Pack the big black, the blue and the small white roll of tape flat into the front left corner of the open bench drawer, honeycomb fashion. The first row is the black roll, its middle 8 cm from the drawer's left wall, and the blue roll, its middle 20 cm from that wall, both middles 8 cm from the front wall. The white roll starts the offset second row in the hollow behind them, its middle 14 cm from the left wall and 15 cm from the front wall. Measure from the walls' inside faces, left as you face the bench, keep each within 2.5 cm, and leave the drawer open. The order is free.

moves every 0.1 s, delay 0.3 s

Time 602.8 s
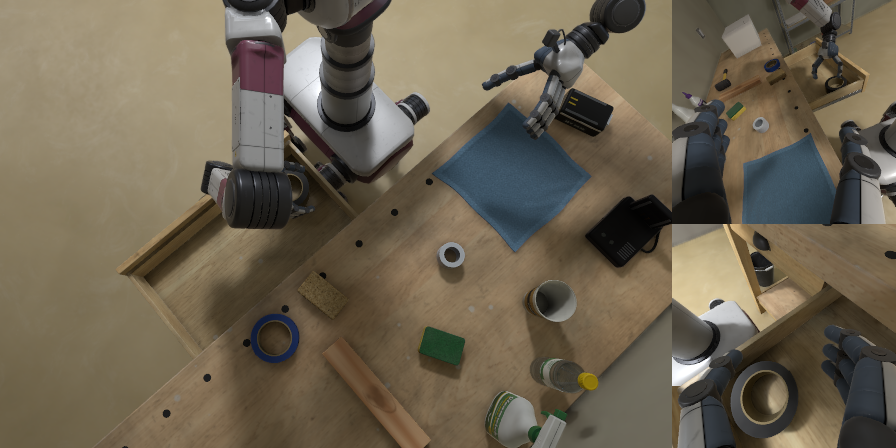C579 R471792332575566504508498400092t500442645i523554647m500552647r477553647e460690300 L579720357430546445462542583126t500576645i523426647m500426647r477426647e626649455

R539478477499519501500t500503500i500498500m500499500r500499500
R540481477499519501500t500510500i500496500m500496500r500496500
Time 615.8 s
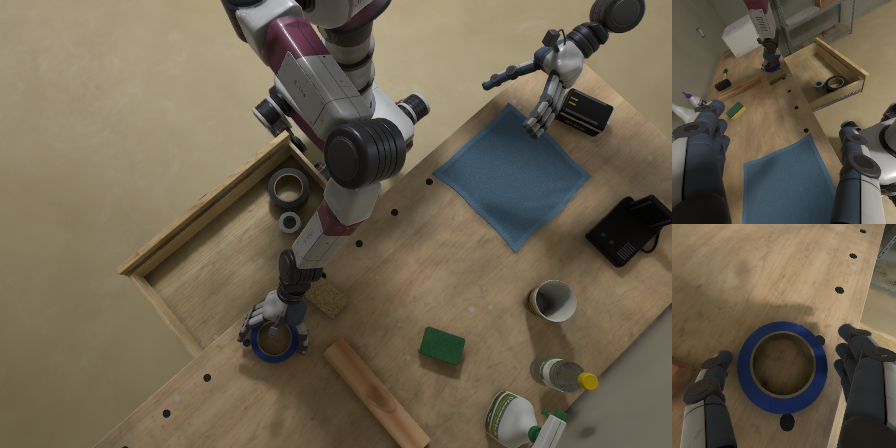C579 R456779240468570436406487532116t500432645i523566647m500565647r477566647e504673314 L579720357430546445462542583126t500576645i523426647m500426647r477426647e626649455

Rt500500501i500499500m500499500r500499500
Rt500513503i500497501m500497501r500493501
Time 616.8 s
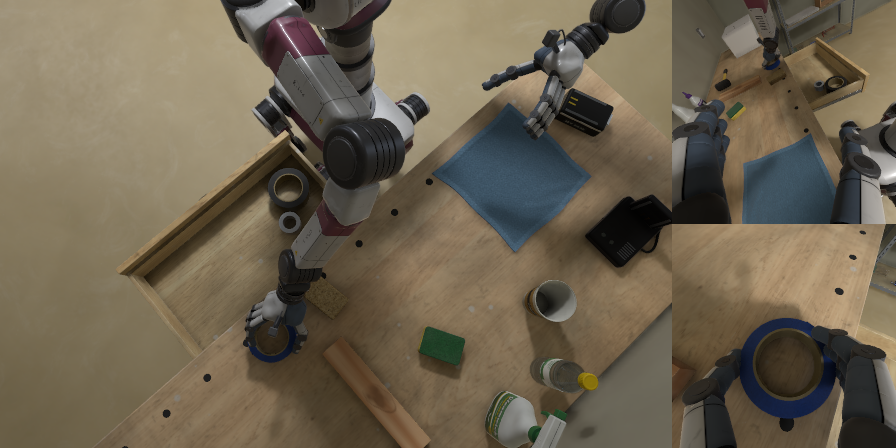C579 R455777241468570436406487532092t500444647i523538647m500554647r477563646e503673314 L579720357430546445462542583126t500576645i523426647m500426647r477426647e626649455

R498496505500501500500t500524499i500502500m500483499r500472500
R499499502500501500500t500521500i500503500m500485500r500477501
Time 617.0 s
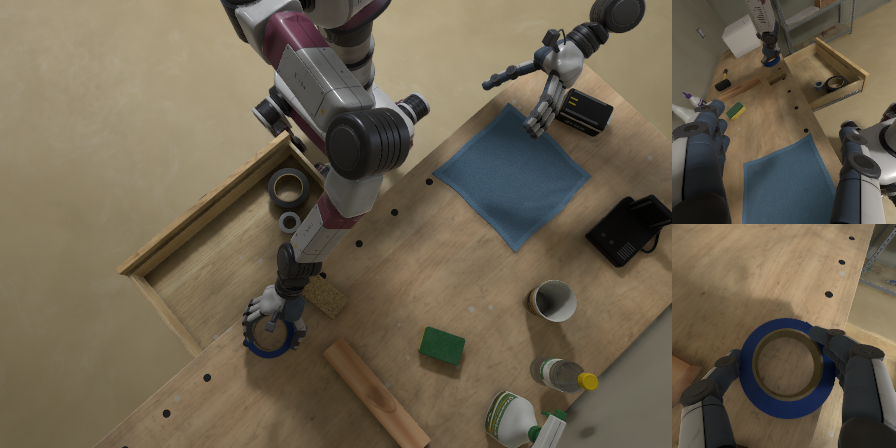C579 R455771244467570436407487534093t500444646i523536647m500554647r477562646e505667316 L579720357430546445462542583126t500576645i523426647m500426647r477426647e626649455

Rt500519500i500505500m500486500r500478501
Rt500516500i500505500m500488500r500479501
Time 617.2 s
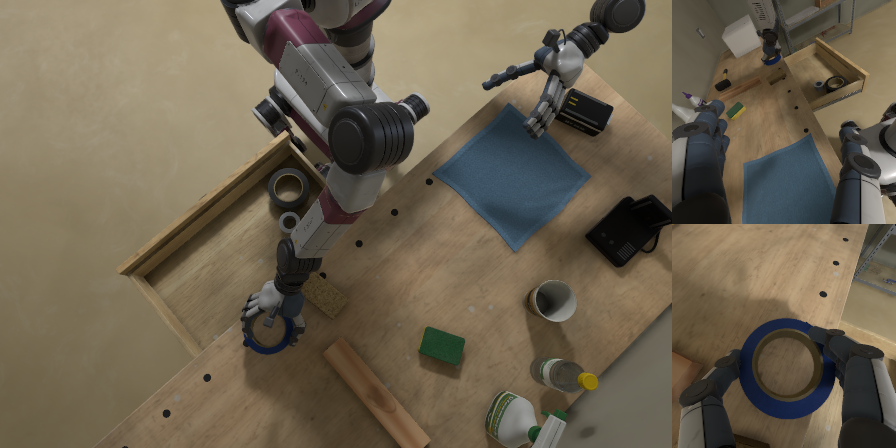C579 R454770246466570437407487535092t500444646i523536647m500554647r477562646e505665317 L579720357430546445462542583126t500576645i523426647m500426647r477426647e626649454

R500500502t500514501i500505500m500489500r500478501
R497498511500503500500r500476501
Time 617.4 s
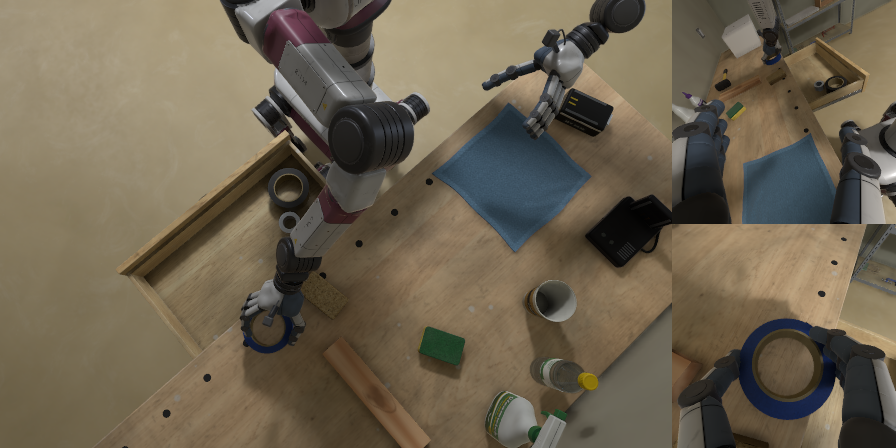C579 R454770246466570437408487536093t500443645i523538647m500554647r477562646e506665317 L579720357430546445462542583126t500576645i523426647m500426647r477426647e626649455

R494497524500506500500r500477501
R491499538500509500500t500516501
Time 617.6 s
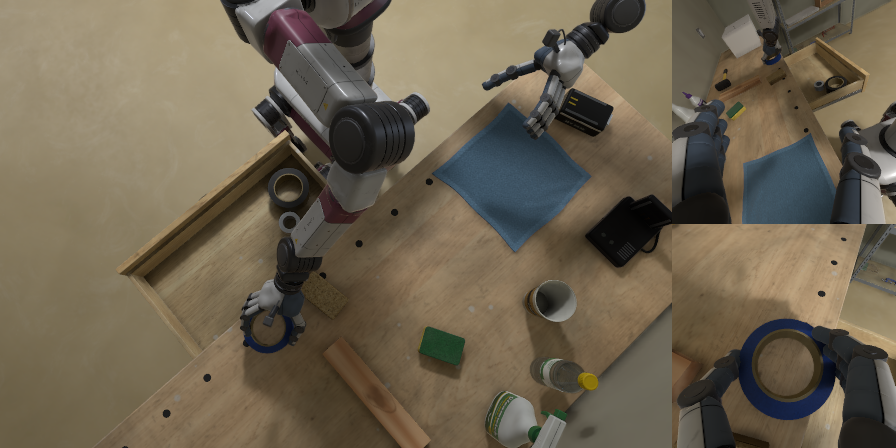C579 R454770246466570437408487536093t500443645i523541647m500554647r477562646e506665317 L579720357430546445462542583126t500576645i523426647m500426647r477426647e626649455

R489502548500511500500t500518501i500499500
R487507552500513501500t500519501m500489500r500476501
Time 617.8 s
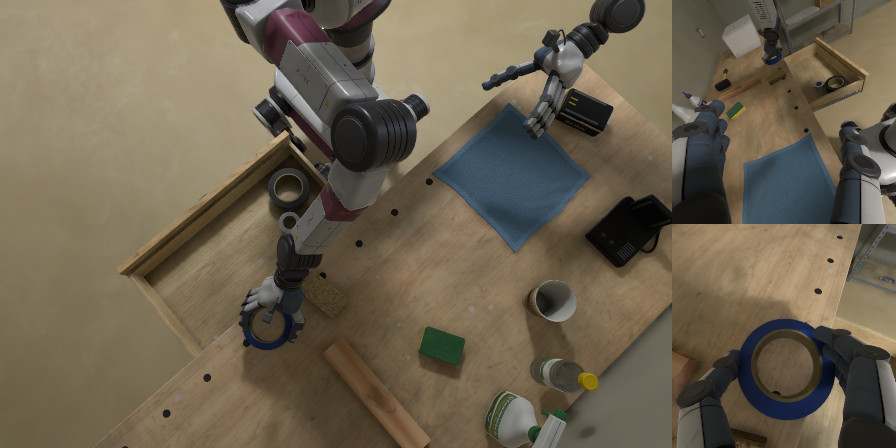C579 R453769249464570438409487539093t500442645i523543647m500553647r477561646e507664318 L579720356430546445462542583126t500576645i523426647m500426647r477426647e626649455

R487511552500513501500t500520501i500498500e519513513
R487516552500513500500e517519511
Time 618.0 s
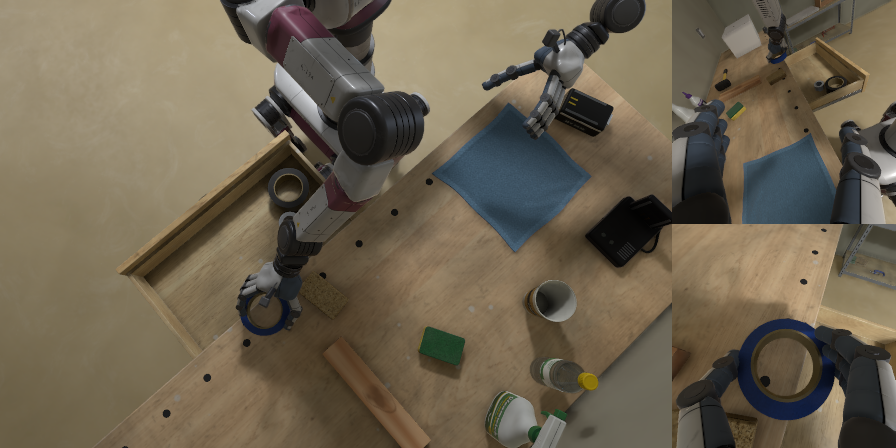C579 R451769258460570441412488545093t500442645i523543647m500553647r477561646e509663320 L579720357430546445462542583126t500576645i523426647m500426647r477426647e626649455

R487520551500512500500e514521508
R488524549500512500500
